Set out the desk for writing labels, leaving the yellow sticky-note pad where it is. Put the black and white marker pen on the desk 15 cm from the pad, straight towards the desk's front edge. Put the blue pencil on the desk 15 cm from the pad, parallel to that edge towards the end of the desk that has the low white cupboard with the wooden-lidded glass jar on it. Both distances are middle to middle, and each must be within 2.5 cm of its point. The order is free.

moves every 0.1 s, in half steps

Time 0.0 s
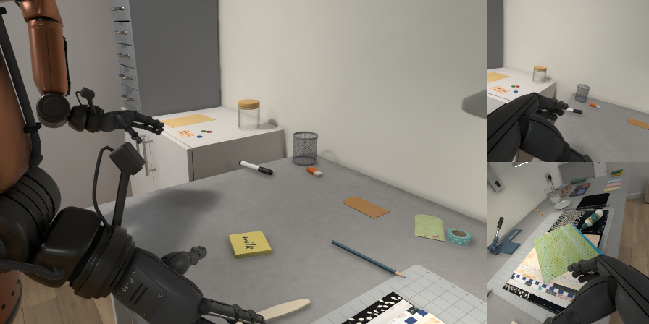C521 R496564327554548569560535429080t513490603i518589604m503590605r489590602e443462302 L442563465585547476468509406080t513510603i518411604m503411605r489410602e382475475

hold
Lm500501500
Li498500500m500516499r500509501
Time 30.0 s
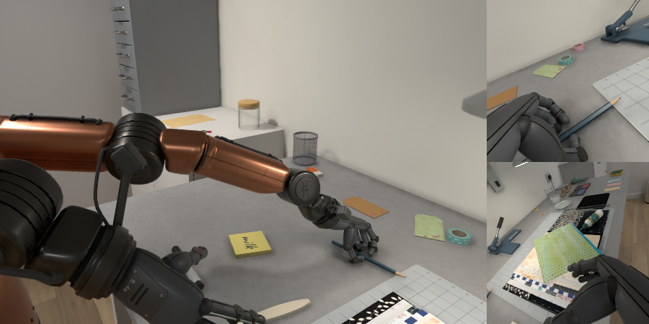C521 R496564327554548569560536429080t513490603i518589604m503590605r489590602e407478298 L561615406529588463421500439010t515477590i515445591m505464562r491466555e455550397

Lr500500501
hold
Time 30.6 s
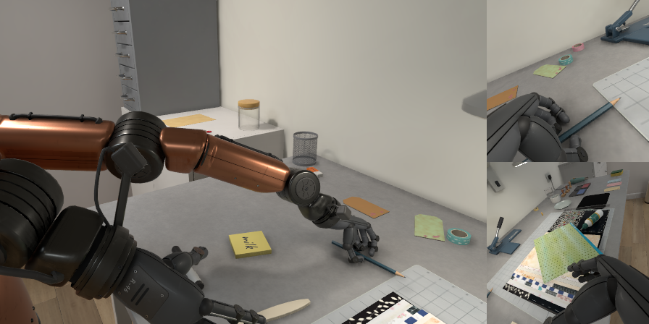C521 R496564327554548569560536429080t513490603i518589604m503590605r489590602e407478299 L561615406529588463421500439012t514478591i515443592m505463562r491466556e455549397

hold
Li500505500
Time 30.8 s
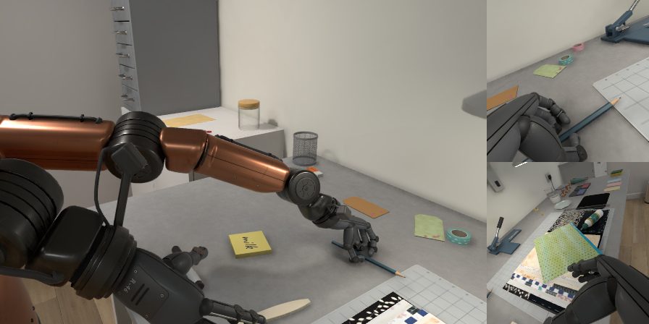C521 R496564327554548569560536429080t513490603i518589604m503590605r489590602e407478299 L561615406529588463421500439009t515476591i515445592m505463562r491466556e455549397

Li501505500
Li501505500
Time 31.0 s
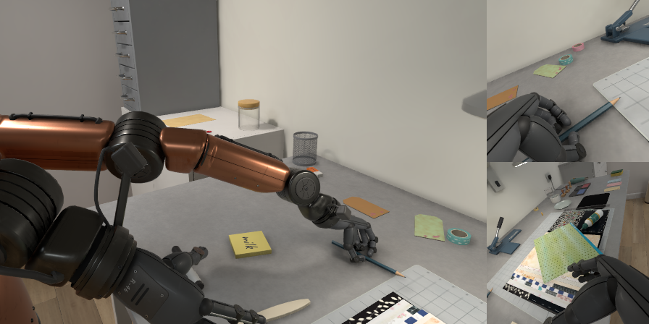C521 R496564327554548569560536429080t513490603i518589604m503590605r489590602e407478298 L561615406529588463421500439004t515473591i515449592m505464562r491466556e455549397

Lt500499500i501505500
Li501505500
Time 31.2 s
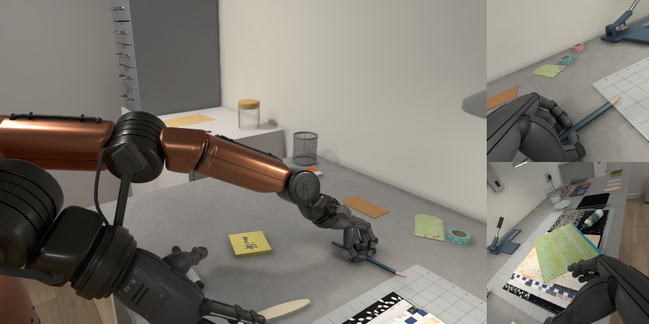C521 R496564327554548569560536429080t513490603i518589604m503590605r489590602e407478298 L561615406529588463421500439002t515473591i516452592m505463562r491466556e455549397

Lt500503500i500505500
Lt500500499i500501499
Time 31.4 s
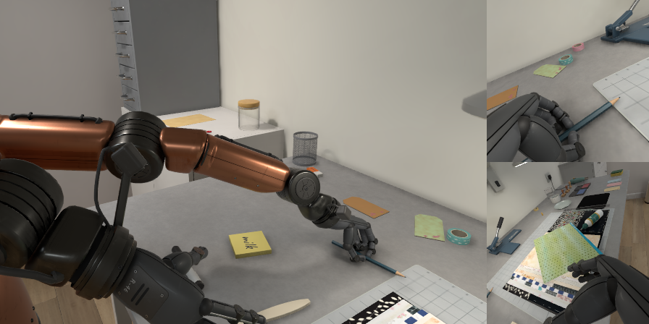C521 R496564327554548569560536429080t513490603i518589604m503590605r489590602e407478298 L561615406529588463421500439001t515473591i516455592m505463562r491466556e455549397

Lt500498499i500501499m500500499r500500498
L500496500m500500497
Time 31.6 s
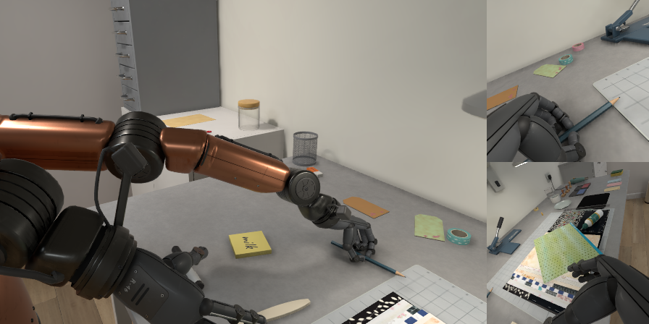C521 R496564327554548569560536429080t513490603i518589604m503590605r489590602e407478298 L561615406529588463421500439001t515473590i516455591m505463562r491466555e455549397

L499486502t500497499i500502499r500500497
L490472505m500500497
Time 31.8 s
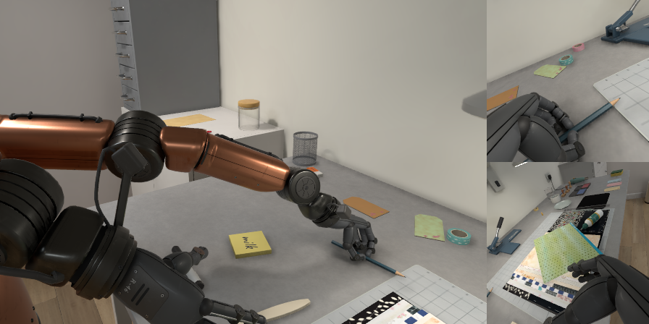C521 R496564327554548569560536429080t513490603i518589604m503590605r489590602e407478298 L561614407529588463421500439000t515472590i516455591m505463560r491466554e455548397

L476460513t500497499m500500498r500500498
L458454525m500500498r500499498
